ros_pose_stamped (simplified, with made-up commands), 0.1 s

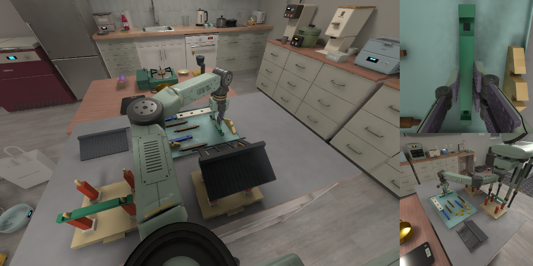R 768 -287 838, -1 1 -100, -1 -100 -1, 17. Base. Camera 235 -25 1334, 68 -21 -70, -30 -95 0
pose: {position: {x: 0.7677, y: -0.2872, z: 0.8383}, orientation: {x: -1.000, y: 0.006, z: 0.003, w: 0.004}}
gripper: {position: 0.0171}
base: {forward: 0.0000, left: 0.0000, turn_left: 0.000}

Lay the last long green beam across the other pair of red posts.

pose: {position: {x: 0.7556, y: -0.2630, z: 0.8630}, orientation: {x: -1.000, y: 0.031, z: 0.005, w: 0.005}}
gripper: {position: 0.0091}
base: {forward: 0.0000, left: -0.0001, turn_left: 0.000}
